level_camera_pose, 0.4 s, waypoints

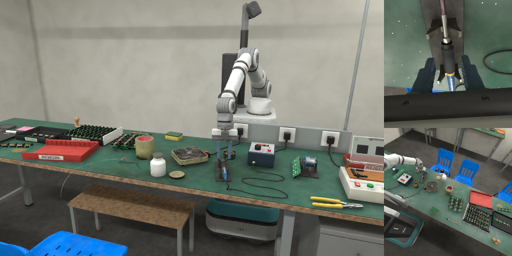R 145 484 1138, -2 98 -22, 100 0 -6, 36. Base. Camera 569, 0 30 95, 100 0 0
R536621535498598478600500494036 B500500500

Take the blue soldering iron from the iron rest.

R536625534498598479600500494036
